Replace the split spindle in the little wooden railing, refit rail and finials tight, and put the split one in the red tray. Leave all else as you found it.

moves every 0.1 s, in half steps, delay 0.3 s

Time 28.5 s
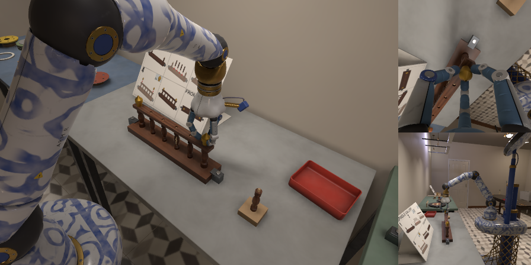C540 R509614386500600500436500423026t500480646i519511647m482511647e467520323

R498500500500560500500
R498500500500600500500t500499500m498500500
R498500500500618500500
R500498500502620498500m499500501
R500498500502620498500
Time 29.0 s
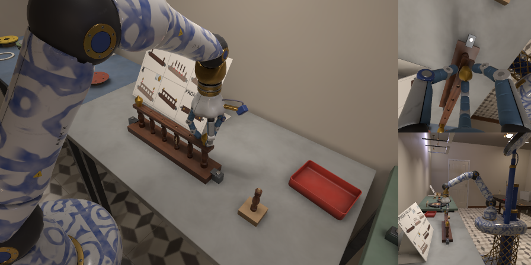C540 R509614386500600500416500445032t500477646i522512647m480513646e466520324

R500500498500620500500t500499500
R500500500500618500500
R500500500500618500500
R500498500502620500500
R500500500502620500500
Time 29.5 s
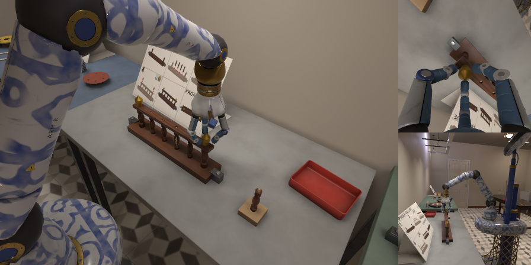C540 R509614386500600500414500551034t500476646i522512647m479513647e461519328

R500500500500620500500
R500500500500620500500
R500500500500620500500
R500500500500618500500
R500500500500620498500
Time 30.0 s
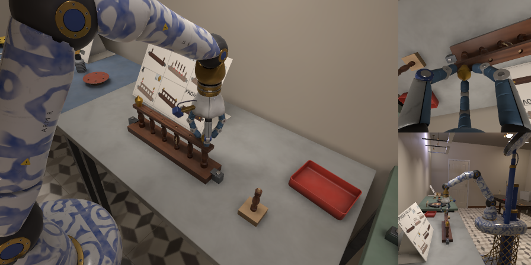C540 R509614386500600500509500600034t500475646i522512647m479513647e457518331

R500500500500620498500
R498500500502618500500
R500500498502620500500
R500500498500620500500
R500498500500620498500
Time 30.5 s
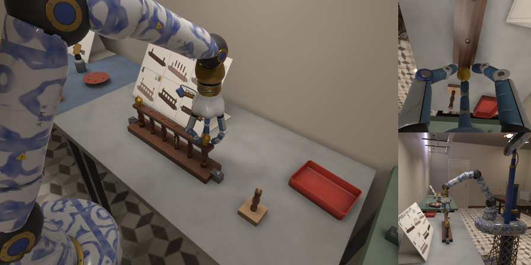C540 R509614386500600500589500545034t500475646i522512647m479513647e454519335

R500498500500620498500
R498500500500620500500
R500500500500620500500
R500500500500620498500e477508523
R500500500500620498500
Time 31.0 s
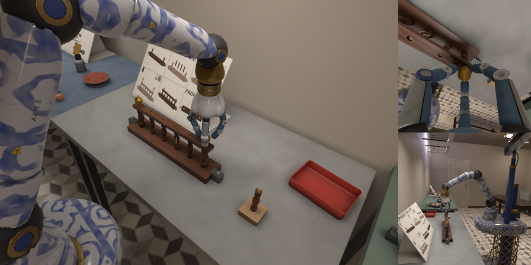C540 R509614386500600500572500431034t500475646i522512647m479513647e450519339

R498500500500620498500
R500500498500620500500
R500500498500614500500t500503501i496498500m504497500
R500500500500592498500t500504501i495498500m505497500
R500500500500564498500t500505500i495497499
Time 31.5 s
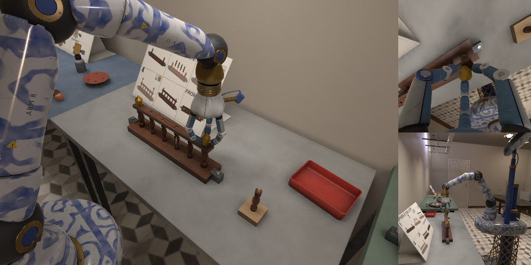C540 R509614386500600500469500405034t500475646i522512647m479513647e445522345

R500500500500532500500t500506500i494497500m505497500
Rt500506500i499500500m505497500
Rt500502499i497499499m503498499
Rt500506496i490495494m510494494
R500500500500484500500t500512493i482490490m516490490
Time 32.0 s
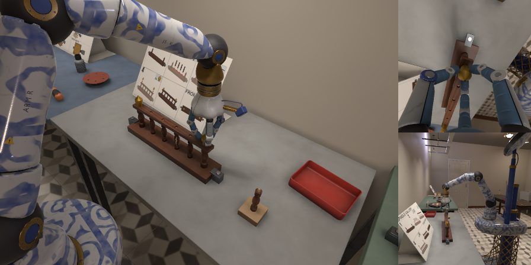C540 R509614386500600500420500440024t500480647i518510647m483510647e441524349

R500500500500440500500t500511495i485492492m514491492
R500498500500400500500t500510496m514492493
R500498500500382500500t500511495i485491492m515492492
R500498500500380500500t500512494i483490491m517491490
R500498500500380502500t500514493i482489489m519490488
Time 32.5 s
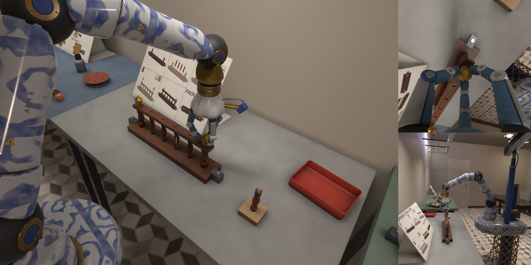C540 R509614386500600500440500420021t500482646i517510646m484509647e442523348

R502498502500380502500m520490488
R502498502500380500500i482488489
R500496500500380500500
R500496500500380502500
R502498502500380502500
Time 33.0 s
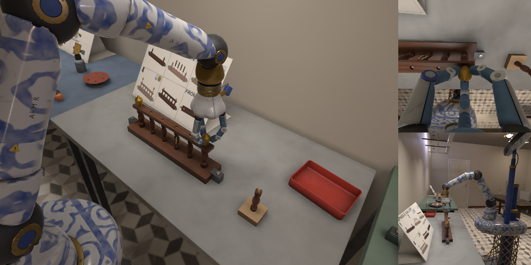C540 R509614386500600500546500411021t500482646i516510646m484509647e447520342

R502496502500380500500
R502496502500380500500
R502498502500380502500
R502496502500380502500
R500496502500380500500
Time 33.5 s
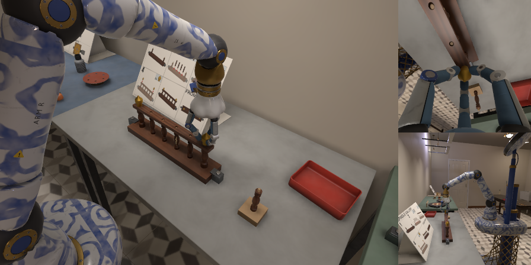C540 R509614385500600500600500503021t500482646i516509646m484509647e452519337

R500496502500380500500
R500496502500380500500
R500496502500380500500
R500496502500380500500i483490490m520492488
R502496502498380500500
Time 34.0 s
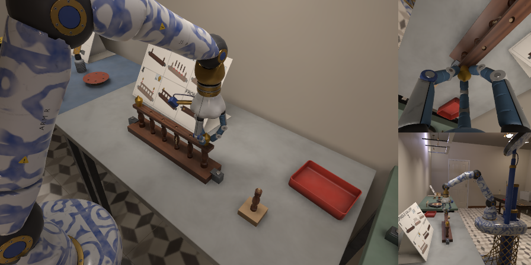C540 R509614385500600500540500592021t500481646i516508646m484508646e456518333

R502496502498380500500
R500496502500380502500
R500496502500380502500
R500496502500380500500
R500496500500382500500
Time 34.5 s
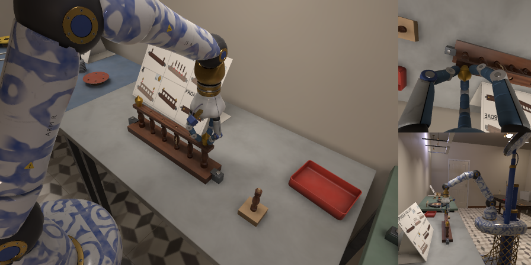C540 R509614386500600500435500576021t500481646i517508646m485509646e460519329

R502496500500380500500i480490489m518490489e509500489
R502496502500378500500
R500494502500386500500
R500496500500408500500
R502498500500436500500
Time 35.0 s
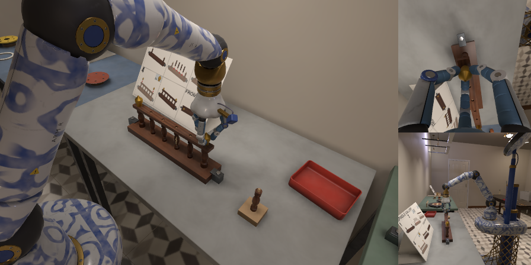C540 R509614386500600500403500474021t500482646i517509646m485510646e464519326

R500498500500468500500
hold
hold
R502484498500502500500
R500472492500508500500t500511495i483491491m516490491
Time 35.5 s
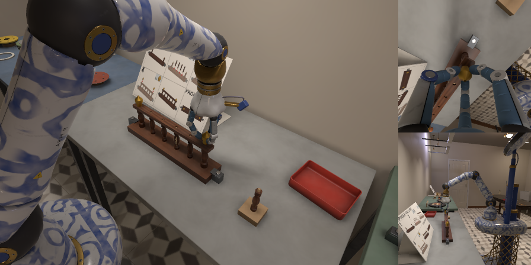C540 R509613386500600500436500423021t500482646i517509646m485510646e466520323

R496484470500536500500t500512495i482491491
R495504448500568500500
R496520434500592500500t500514493i480490489m519489489
R494530430500608500500
R494540434500614500500
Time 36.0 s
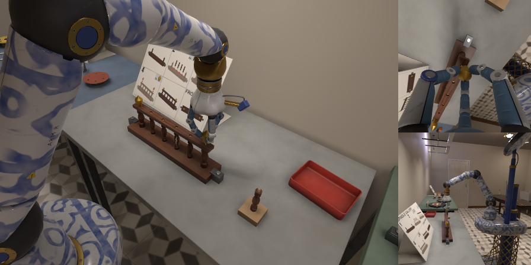C540 R509610381500600500423500436021t500482646i517509646m485509646e464518321

R495550442500614500500
R495560454500614500500
R496566464500614500500
R497568476500608500500
R499564486500596500500
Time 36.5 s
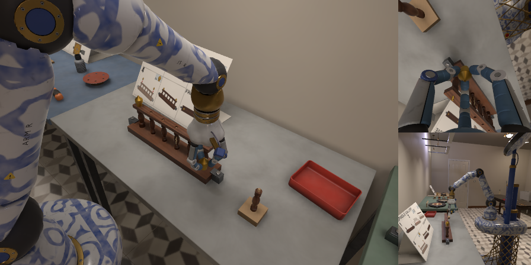C540 R507619366500600500402500521021t500482646i517509646m485509646e457514317

R500556494500562500500
R500544498500530500500
R500524500500510500500
Rt500511495i483492492m516491492
Rt500509496i486494493m513493493
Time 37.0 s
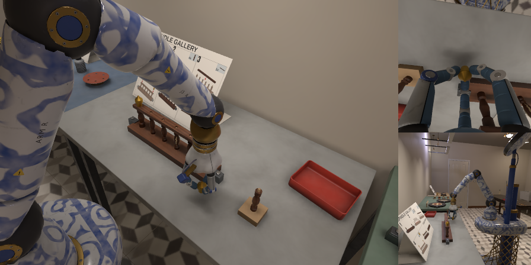C540 R507638360500600500456500590021t500482646i517509646m485509646e462517323

hold
hold
Rm514492493
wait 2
R498508500
R498516498
R500520498
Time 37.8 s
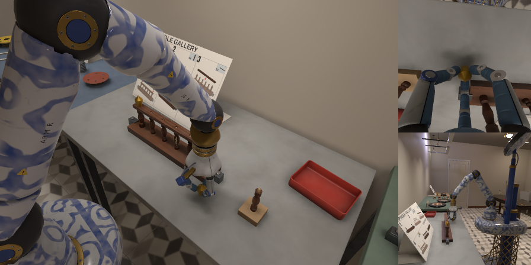C540 R507640360500600500459500591021t500482646i517509646m484510646e463518324

R500518500t500507497i489495495m511494495
R500510500t500502499i496498498m504498498
R500502500t500499500i501500500m499500500
Rt500499500i501501500m499501500
Rt500498500i501501500m499501500
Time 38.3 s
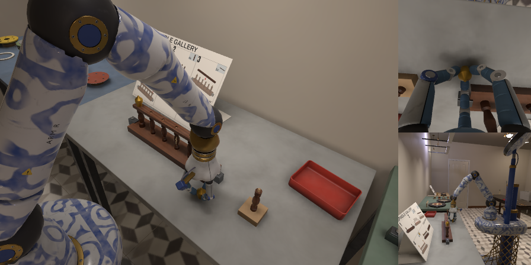C540 R507644360500600500459500591022t500482646i517509646m484510647e465520325

Rt500498500i502501500m498501500
Rt500494500i505503500m494503500
Ri505503500
R500498500
R500482500500506500500t500498500
R500462500500514498500
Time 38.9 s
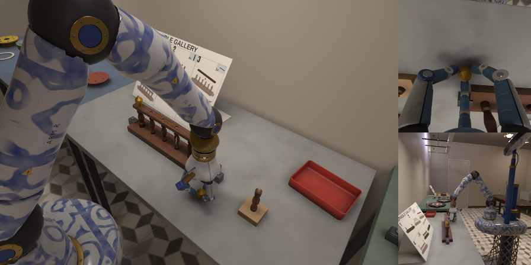C540 R507644360500600500459500591029t500478646i520511646m481511647e465520326

R492442508502542498500
R483430519504574498500
R470430538514594493500
R457440555525604487500
R448450563535608488500
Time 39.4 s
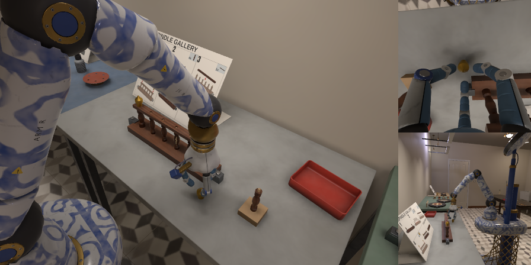C540 R506634361501600501481499598038t500473646i524513647m477514647e460517324

R446458565546606493500
R446464565554602501500
R446466565561598509500
R446468567559596521500
R446468569556594535500
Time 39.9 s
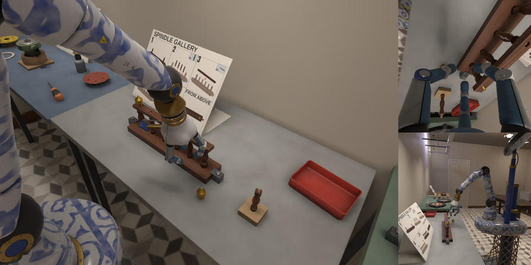C540 R494620377519596522567471568038t500473646i524513647m477514647e441509317

R444470573551594547500
R442470573543594556500
R444468575528594561500
R446468577512594565500
R448470575496596564500
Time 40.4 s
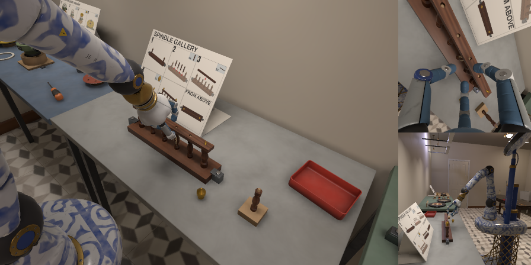C540 R481612394526585545596479483038t500473646i524513647m477514647e432507312

R450472575483598561500
R450476575473598550500
R450480575466598540500
R456488565471582526500
R467498548479560513500e473552586
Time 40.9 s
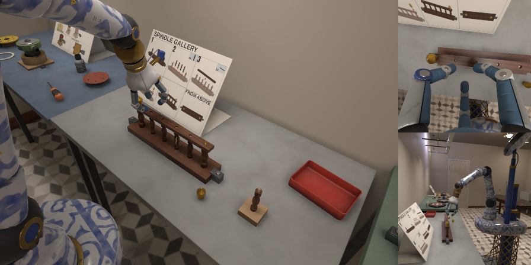C540 R464603416510595528534523409038t500473646i524513647m476514647e432510326

R474504538482548509500e437560584
R474510536488534507500e424564576
R476520531494518502500e445550551
R487522517e474528528
R496512506e490510509
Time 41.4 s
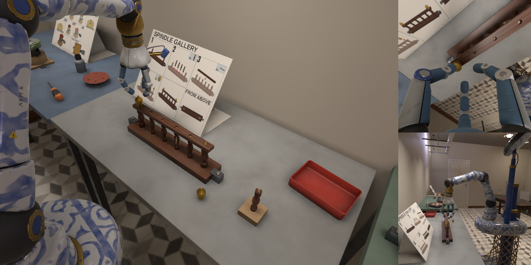C540 R454602430500600501470501405038t500473646i524513647m476514647e425525353

R500504502
hold
hold
hold
hold
